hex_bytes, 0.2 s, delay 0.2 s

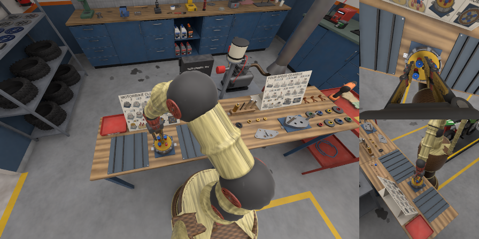R -143 806 398, 0 100 0, 87 0 50, 27. Base. Camera 925, 0 83 56, 100 0 0

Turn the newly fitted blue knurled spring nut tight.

800800800800800800E6E800800800
